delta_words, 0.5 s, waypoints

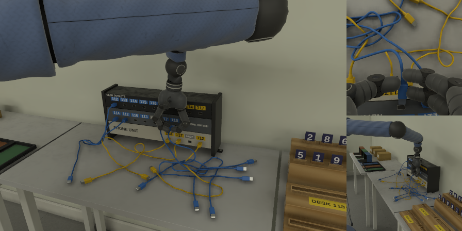R -33 504 1032, -13 99 6, -92 -14 36, 5, tips 0 -17 159, 15 6 160, -15 14 161. Base. Camera 624, -1 39 92, 100 4 0

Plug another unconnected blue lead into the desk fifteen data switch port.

R right 1 down 1 tipaway 0 close 5t500517490i500488493m500485492 B500500500
